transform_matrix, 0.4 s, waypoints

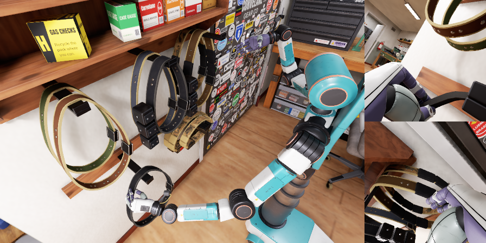R 494 -137 1312, -1 99 -12, 96 -3 -27, 93, tips 15 -10 122, 21 103 119, 4 105 123, -13 105 119, -28 101 98. L 588 683 847, 97 -17 -14, -22 -88 -41, 0, tips 15 -38 122, 18 -51 120, 5 -54 122, -12 -53 118, -28 -51 106. Camera 72 841 1702, 51 -54 -67, -75 -66 -4
right matrix: 0.274 0.962 -0.008 0.494 0.121 -0.026 0.992 -0.137 0.954 -0.273 -0.123 1.312; gripper: 0.093; thumb: 0.015 -0.010 0.122; index: 0.021 0.103 0.119; middle: 0.004 0.105 0.123; ring: -0.013 0.105 0.119; little: -0.028 0.101 0.098
left matrix: 0.054 -0.217 0.975 0.588 -0.433 -0.885 -0.173 0.683 0.900 -0.412 -0.142 0.847; gripper: 0.000; thumb: 0.015 -0.038 0.122; index: 0.018 -0.051 0.120; middle: 0.005 -0.054 0.122; ring: -0.012 -0.053 0.118; little: -0.028 -0.051 0.106

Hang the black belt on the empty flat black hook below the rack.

right matrix: 0.272 0.962 -0.017 0.495 0.124 -0.017 0.992 -0.136 0.954 -0.272 -0.124 1.312
left matrix: 0.055 -0.207 0.977 0.587 -0.417 -0.894 -0.166 0.683 0.907 -0.398 -0.135 0.846; thumb: 0.025 -0.069 0.103; index: 0.020 -0.042 0.116; middle: 0.004 -0.046 0.119; ring: -0.011 -0.048 0.117; little: -0.027 -0.050 0.106
